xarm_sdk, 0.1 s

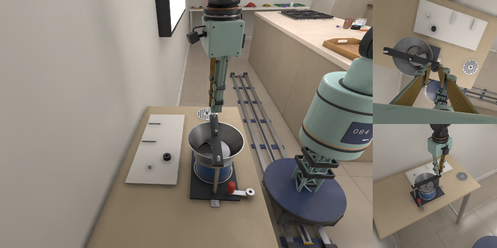R 282 -660 214, 0 0 -100, -99 -14 0, 26. Camera 810 -715 527, -80 -6 -60, -6 100 -2
arm.set_servo_cartesian([282.4, -659.6, 214.2, 179.9, 0.2, -81.9])
arm.set_gripper_position(126)

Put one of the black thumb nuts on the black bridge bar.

arm.set_servo_cartesian([282.3, -660.0, 211.6, 179.9, -0.1, -81.9])
arm.set_gripper_position(65)
